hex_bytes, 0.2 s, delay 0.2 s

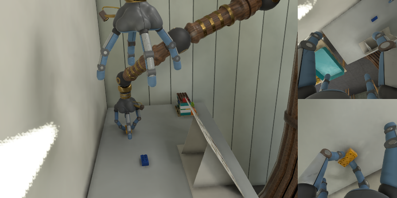R -149 734 1450, 0 100 0, -99 0 -14, 25, tips 0 -23 178, 136 0 165, 0 22 178, -133 0 169. L -34 218 783, 0 100 0, -29 0 96, 195, tips 0 110 179, 110 0 179, 0 -110 179, -110 0 179. Camera 769, -2 37 93, 100 5 0

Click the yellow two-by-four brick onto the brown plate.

7B379A7827FA800792F208008008007BF80082C8008008008538008328017FB801800800800000800800800800800800800800800800800800
